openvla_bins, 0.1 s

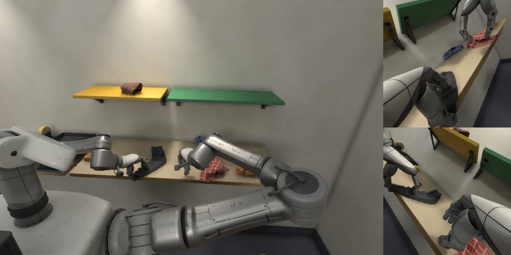R -36 188 907, -11 74 67, -30 -66 69, 38, tips 14 24 134, 25 78 136, 6 78 135, -11 79 131. L -251 226 962, 17 76 63, -56 60 -57, 61, tips 12 -13 134, 25 -90 135, 6 -90 135, -12 -89 132. Base. Camera 622, 2 -91 -42

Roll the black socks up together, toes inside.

128 128 128 128 128 128 93 128 128 128 128 128 128 128 128 128 128 128 128 128 128 128 128 128 128 131 128 127 128 128 130 128 128 129 128 128 129 128 128 128 128
